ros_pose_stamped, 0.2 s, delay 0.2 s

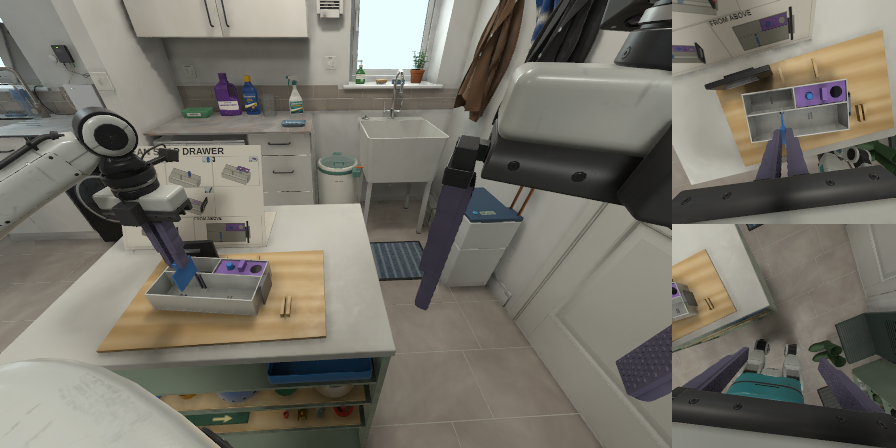R 302 -33 324, 0 0 -100, 0 -100 0, 128. L 301 500 139, 0 0 -100, 42 -91 0, 9. Base. Camera 146 42 497, 70 38 -60, 48 -88 0
right_pose: {position: {x: 0.3025, y: -0.0333, z: 0.3244}, orientation: {x: -1.000, y: 0.000, z: 0.000, w: 0.001}}
right_gripper: {position: 0.1280}
left_pose: {position: {x: 0.3011, y: 0.5004, z: 0.1388}, orientation: {x: 0.977, y: 0.215, z: 0.002, w: 0.000}}
left_gripper: {position: 0.0088}
base: {forward: 0.0000, left: 0.0000, turn_left: 0.000}

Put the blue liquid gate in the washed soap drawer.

right_pose: {position: {x: 0.3025, y: -0.0333, z: 0.3241}, orientation: {x: -1.000, y: 0.000, z: 0.000, w: 0.001}}
left_pose: {position: {x: 0.3001, y: 0.5008, z: 0.1349}, orientation: {x: 0.977, y: 0.215, z: 0.001, w: 0.001}}
left_gripper: {position: 0.0004}
base: {forward: 0.0001, left: 0.0001, turn_left: 0.000}
